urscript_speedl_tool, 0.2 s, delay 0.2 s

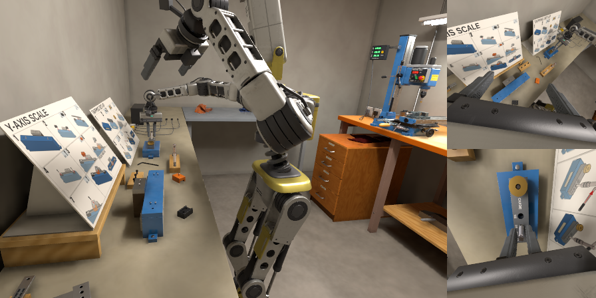R -374 387 1355, 0 100 -1, -93 -1 -36, 19. L -148 28 690, -55 67 50, 62 -8 78, 110. Base. Camera 480, 2 32 95, 100 -5 0

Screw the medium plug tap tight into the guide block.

speedl(in_tool([0.000, -0.001, 0.002, 0.00, -0.01, 1.25]), a=5) # right
rq_move(255) # right
speedl(in_tool([0.000, 0.000, 0.000, 0.00, 0.00, 0.00]), a=5) # left
rq_move(0) # left
set_base([0.000, 0.000, 0.00])
